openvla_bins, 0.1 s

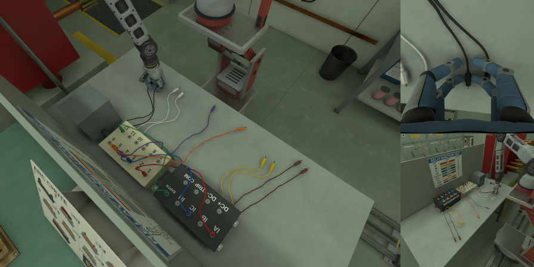R -223 -241 1037, -1 46 89, -90 -40 19, 17, tips 19 -17 145, 18 17 145, -18 16 145, -18 -15 145. Base. Camera 830, 1 -45 -89

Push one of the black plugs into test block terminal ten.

128 128 128 128 128 128 52 128 128 128 128 128 128 128 129 129 128 127 129 128 128 128
